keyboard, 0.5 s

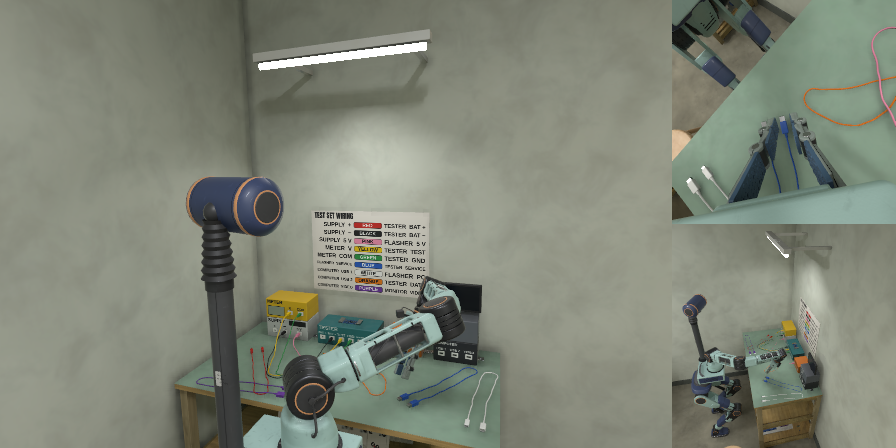R 197 676 1255, -39 89 -25, -54 0 84, 23. Base. Camera 1510, 0 15 99, 100 3 0

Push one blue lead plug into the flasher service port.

B 0 -12 0.0
